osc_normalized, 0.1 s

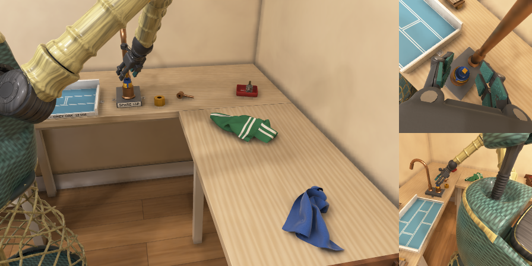R 717 -98 1014, 28 61 -74, 91 -41 0, 60. Base. Camera -522 -1014 1604, 79 34 -52, 41 -91 3

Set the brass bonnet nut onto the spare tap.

[-0.011, -0.042, 0.066, -0.017, 0.002, 0.014, -0.12, 0.000, 0.000, 0.000]
